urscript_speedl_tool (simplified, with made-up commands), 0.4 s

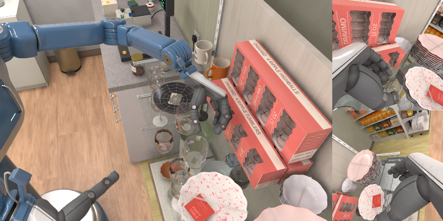R -94 588 224, 70 45 56, 40 40 -83, 136, tips 21 -15 175, 30 148 177, 6 149 178, -18 150 173, -40 147 146. L 140 722 564, -7 69 -72, -100 -8 2, 45, tips 22 -32 176, 30 -98 178, 6 -98 178, -18 -99 173, -40 -101 155. Camera 874, -1 75 67, 100 1 0

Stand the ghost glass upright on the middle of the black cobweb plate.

right: speedl(in_tool([-0.001, 0.000, -0.002, 0.00, 0.00, 0.00]), a=5)
right: rq_move(0)
right: set_thumb([0.000, 0.000, 0.000])
right: set_index([0.000, 0.000, 0.000])
right: set_middle([0.000, 0.000, 0.000])
right: set_ring([0.000, 0.000, 0.000])
right: set_little([0.000, 0.000, 0.000])
left: speedl(in_tool([-0.035, -0.011, 0.122, 0.00, 0.00, 0.00]), a=5)
left: rq_move(197)
left: set_thumb([-0.001, -0.012, 0.000])
left: set_index([0.000, 0.016, 0.000])
left: set_middle([0.000, 0.016, 0.000])
left: set_ring([0.000, 0.016, 0.000])
left: set_little([0.001, 0.016, 0.000])
